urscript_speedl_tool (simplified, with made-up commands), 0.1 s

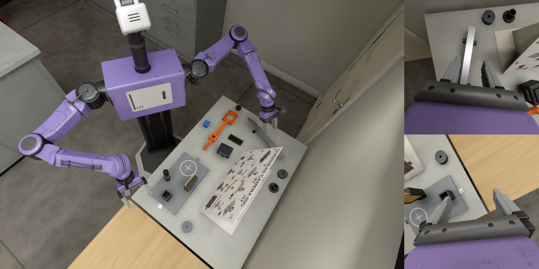R -225 998 212, 28 87 -41, -83 0 -56, 94. L 436 1023 599, 32 82 -47, -83 0 -56, 48. Base. Camera 1166, 5 88 47, 100 -5 0

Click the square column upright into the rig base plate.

right: speedl(in_tool([0.000, 0.000, 0.000, 0.00, 0.00, 0.00]), a=5)
right: rq_move(0)
left: speedl(in_tool([0.000, 0.000, 0.000, 0.00, 0.00, 0.00]), a=5)
left: rq_move(124)
set_base([-0.113, 0.000, 0.02])
